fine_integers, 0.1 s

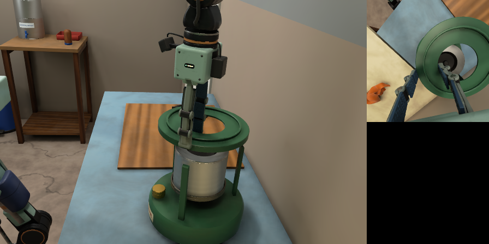R 601 -206 261, -1 0 -100, 49 87 0, 56. Base. Camera 497 -784 568, 13 89 -44, 99 -11 7
60067,-20615,26132,-7896,-30350,-15,5563,0,0,0

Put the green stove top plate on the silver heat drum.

59807,-22600,24933,-7924,-30393,-1,4588,-18,-20,-1
